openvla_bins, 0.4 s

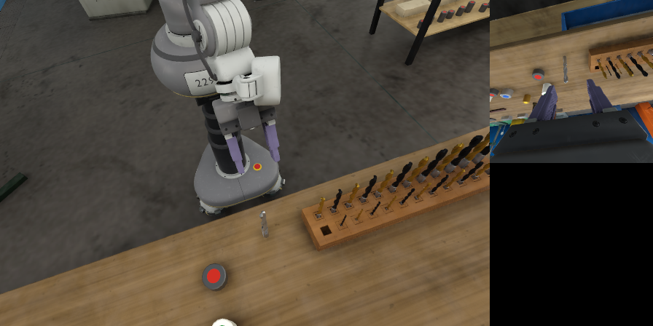R 23 -7 485, 25 85 46, 95 -32 7, 58. Camera 603, -12 -56 -82

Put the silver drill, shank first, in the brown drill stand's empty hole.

132 165 133 124 129 128 157
